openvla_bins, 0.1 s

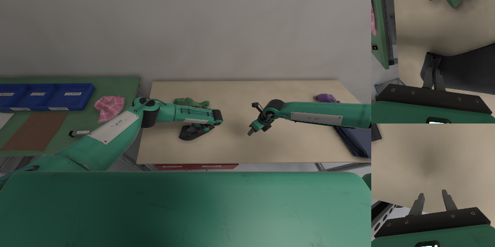R 402 49 735, 1 54 84, 87 -42 26, 47. L 25 45 810, -65 38 66, 75 40 52, 6. Base. Head 0 57. Camera 1548, 0 -54 -84

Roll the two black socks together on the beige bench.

128 128 128 128 128 128 108 129 129 129 128 124 130 17 128 128 128 128 128
